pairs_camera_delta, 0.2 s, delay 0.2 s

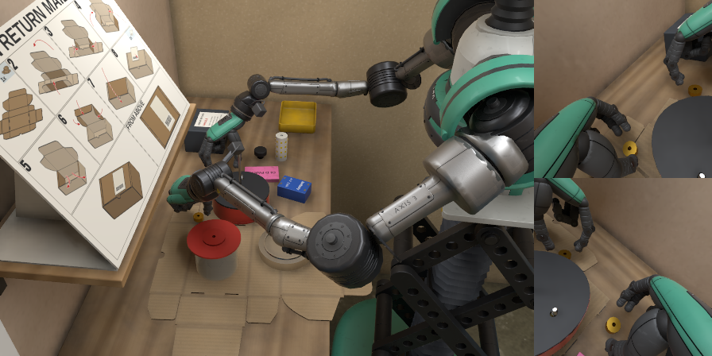R -113 -34 1318, 3 89 45, -98 12 -17, 46, tips 16 15 124, 24 76 125, 6 76 125, -10 41 61, -22 40 55. L -161 67 1185, 12 60 79, 83 37 -41, 34, tips 15 -23 124, 24 -71 125, 6 -72 125, -10 -41 60, -22 -40 54. Base. Camera 839, 0 -78 -62

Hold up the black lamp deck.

R: position x=+68 y=-29 z=-37 rotation rx=-1.4 ry=+19.3 rz=+15.6 grip=+4 thumb thumb_x=-1 thumb_y=-1 thumb_z=+0 index index_x=+0 index_y=+4 index_z=+0 middle middle_x=+0 middle_y=+3 middle_z=+1 ring ring_x=+0 ring_y=+0 ring_z=+2 little little_x=+1 little_y=+0 little_z=+3 | L: position x=+35 y=-34 z=-35 rotation rx=+23.8 ry=+0.4 rz=-6.4 grip=+1 thumb thumb_x=+0 thumb_y=+0 thumb_z=+0 index index_x=+0 index_y=+0 index_z=+0 middle middle_x=+0 middle_y=+1 middle_z=+0 ring ring_x=+1 ring_y=+2 ring_z=+4 little little_x=+0 little_y=+0 little_z=+5 | base forward=+0 left=+0 turn_left=+0.0
